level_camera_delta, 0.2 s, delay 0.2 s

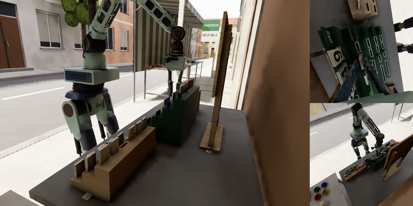R 106 200 865, 0 100 -1, -91 0 41, 22. Base. Camera 422, 1 29 96, 100 -4 0

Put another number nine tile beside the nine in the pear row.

R500496500500500500502 B500500500
